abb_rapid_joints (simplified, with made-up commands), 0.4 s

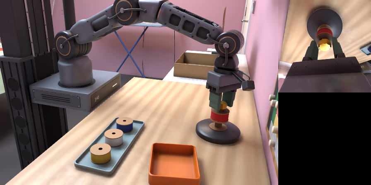R joints 11 57 53 0 70 -149, 659 -113 107, 0 0 -100, -66 -75 0, 43. Torso joints 469. Base. Camera 657 -872 426, -31 88 -37, 94 34 0
MoveAbsJ [10.7,56.6,53.2,0.2,70.5,-149.1], v10, fine, tool0;
g_MoveTo 43.1;
Set_torso [468.7];
Set_base [0.0,0.0,0.0];

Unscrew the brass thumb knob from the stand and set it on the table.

MoveAbsJ [10.8,56.8,52.7,0.4,70.7,-100.9], v10, fine, tool0;
